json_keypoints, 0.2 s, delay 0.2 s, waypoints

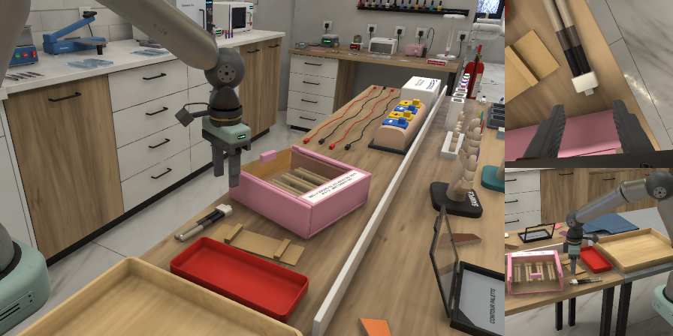R 434 -270 912, 2 -1 -100, 40 91 1, 48. Camera -198 -680 1283, 79 44 -42, 50 -87 3
{"arm": {"points": [430.9, -269.5, 1031.9, 420.2, -301.0, 911.8, 447.5, -239.3, 912.2]}}

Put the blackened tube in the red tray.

{"arm": {"points": [402.3, -267.2, 1025.2, 400.7, -298.4, 905.1, 410.7, -235.7, 905.4]}}
